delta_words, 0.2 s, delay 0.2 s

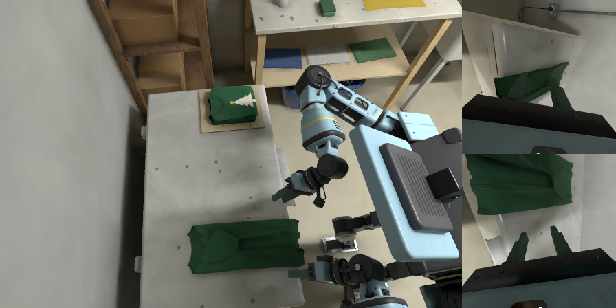R 140 998 370, -68 71 -20, -69 -71 -16, 46. L 173 996 130, -71 71 4, -71 -71 -2, 46. Base. Camera 1940, -2 88 48, 100 3 0

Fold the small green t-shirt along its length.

R left 2 down 1 tipaway 0 L left 1 down 1 tipaway 0 B431526480
